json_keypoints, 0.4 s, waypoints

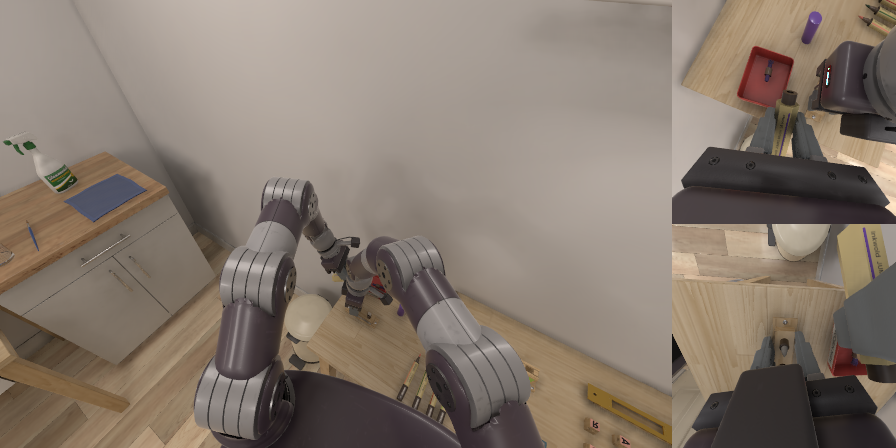R 418 106 33, 0 0 -100, 100 1 0, 31. L 490 150 83, 0 -52 -85, -100 -1 1, 27. Base. Camera 19 29 845, 64 23 -73, 34 -94 0
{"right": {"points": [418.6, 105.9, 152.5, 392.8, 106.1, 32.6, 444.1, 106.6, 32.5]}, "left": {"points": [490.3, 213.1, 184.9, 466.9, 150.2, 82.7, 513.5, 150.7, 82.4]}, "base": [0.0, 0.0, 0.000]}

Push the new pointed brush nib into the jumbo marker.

{"right": {"points": [418.9, 105.5, 152.6, 408.6, 105.9, 32.6, 429.0, 106.1, 32.6]}, "left": {"points": [490.3, 213.1, 184.9, 480.3, 150.3, 82.6, 500.3, 150.5, 82.5]}, "base": [0.1, 0.0, 0.000]}
